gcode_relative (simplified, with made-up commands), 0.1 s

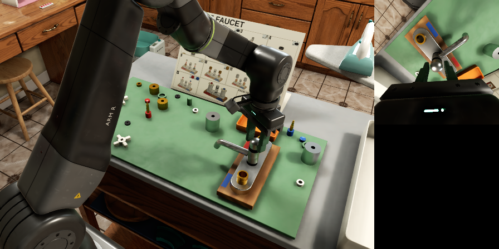R 554 -183 132, 0 0 -100, 48 88 0, 38. Base. Camera -39 -360 715, 63 41 -66, 55 -84 0

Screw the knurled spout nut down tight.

G91 G1 X-0.4 Y-0.3 Z0.0 A0.0 B0.0 C-0.2 S0.0
